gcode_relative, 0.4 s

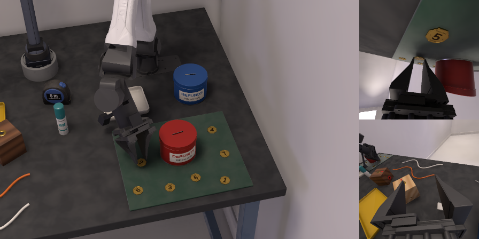R 301 -379 119, 77 60 -22, 61 -79 -3, 75. L 414 212 25, 63 25 -74, -36 93 1, 23. Camera 1356 94 1136, -68 16 -72, 23 97 0

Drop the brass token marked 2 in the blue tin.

T2 G91 G1 X-1.4 Y19.6 Z72.9 A2.8 B4.9 C-1.5 S21.6
